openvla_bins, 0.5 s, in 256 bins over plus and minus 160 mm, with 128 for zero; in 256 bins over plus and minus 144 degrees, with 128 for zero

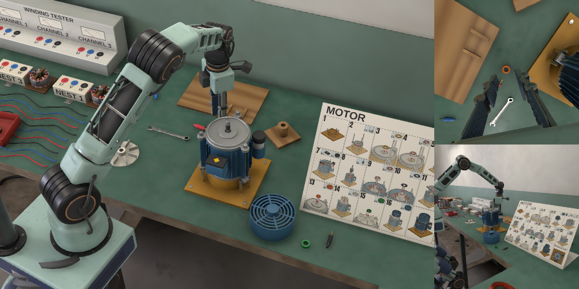R 5 -90 1843, 2 69 72, 38 66 -64, 38. Camera 1358, -2 -69 -73

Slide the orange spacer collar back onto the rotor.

128 142 144 128 127 128 70
